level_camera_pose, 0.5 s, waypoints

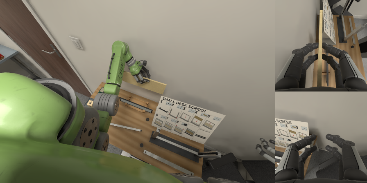R 616 561 51, 11 64 76, 99 1 -15, 25, tips 19 -21 146, 18 21 146, -18 20 147, -18 -21 146. L 56 553 437, 59 77 -24, -39 0 -92, 2, tips 19 7 146, 18 -11 146, -18 -11 146, -18 8 146. Base. Camera 1663, 0 85 53, 100 0 0
R654640263511564576599501485025t500500500i500500500m500500500r500500500 L514638359559577476461500408002t500500500i500500500m500500500r500500500 B500500500

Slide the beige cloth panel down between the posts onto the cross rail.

R654640263511564576599501485026t500501500i500499500 L552624333560576475462500407000t500475485i500537477m500536477r500468479
